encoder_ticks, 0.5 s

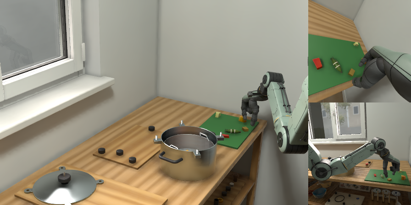R joints 42 24 93 10 -81 -15, 587 -381 849, 0 0 -100, 90 -43 0, 30, tips 19 22 149, 20 90 150, 8 52 89, -13 48 80. Torso joints 604. Base. Camera -448 1210 1662, 67 -64 -37, -68 -73 2
2523,2316,3103,2162,1130,1878,30,19,22,149,20,90,150,8,52,89,-13,48,80,604,0,0,2048

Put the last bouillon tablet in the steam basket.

2509,2305,3043,2157,1203,1877,16,19,31,149,20,77,151,8,53,89,-13,48,79,604,0,0,2048
